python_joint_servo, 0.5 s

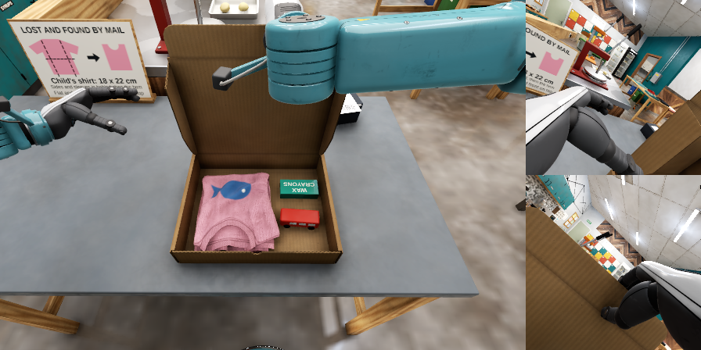R joints 105 20 -95 110 21 -90 94, 587 -24 343, 62 -1 -78, 78 -1 62, 4, tips 15 37 124, 21 58 124, 4 54 125. L joints 85 68 -103 85 18 29 142, 574 281 221, 11 -96 -26, -99 -12 0, 96, tips 15 12 123, 21 -106 124, 4 -106 125. Torso joints 310. Base. Head 0 52. Camera 142 0 559, 62 0 -79, 0 -100 0
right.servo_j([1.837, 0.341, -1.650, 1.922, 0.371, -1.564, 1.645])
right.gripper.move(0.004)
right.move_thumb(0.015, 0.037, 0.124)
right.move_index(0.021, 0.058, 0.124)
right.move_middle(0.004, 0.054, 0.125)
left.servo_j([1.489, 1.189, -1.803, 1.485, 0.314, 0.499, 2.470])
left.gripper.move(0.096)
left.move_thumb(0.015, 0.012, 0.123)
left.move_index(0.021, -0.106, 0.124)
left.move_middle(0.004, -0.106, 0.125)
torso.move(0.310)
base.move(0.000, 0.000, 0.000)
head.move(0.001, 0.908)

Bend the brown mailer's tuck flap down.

right.servo_j([1.833, 0.347, -1.659, 1.935, 0.341, -1.559, 1.654])
right.gripper.move(0.000)
right.move_thumb(0.017, 0.050, 0.119)
right.move_index(0.021, 0.053, 0.123)
right.move_middle(0.004, 0.046, 0.122)
left.move_thumb(0.015, 0.011, 0.124)
left.move_index(0.021, -0.107, 0.124)
